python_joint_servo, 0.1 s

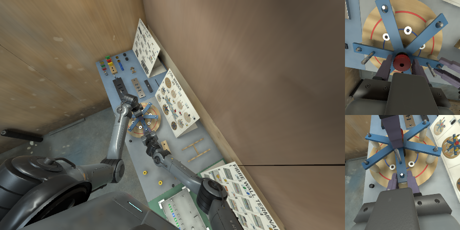R joints 28 -11 -100 56 11 -28 47, 326 296 109, 43 64 -64, 83 -56 0, 26. L joints 0 -1 28 93 -20 -92 -39, 392 397 135, -1 0 -100, -51 -86 0, 54. Torso joints 681. Base. Head 29 68. Camera 210 28 969, 33 18 -93, 48 -88 0
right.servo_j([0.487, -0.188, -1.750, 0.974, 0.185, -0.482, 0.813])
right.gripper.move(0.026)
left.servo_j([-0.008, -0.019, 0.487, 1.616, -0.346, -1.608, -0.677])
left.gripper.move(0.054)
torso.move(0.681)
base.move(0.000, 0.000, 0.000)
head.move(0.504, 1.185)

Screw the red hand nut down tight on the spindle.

right.servo_j([0.487, -0.188, -1.750, 0.975, 0.187, -0.483, 0.813])
right.gripper.move(0.000)
left.servo_j([-0.022, -0.015, 0.438, 1.628, -0.142, -1.598, -0.397])
head.move(0.502, 1.185)
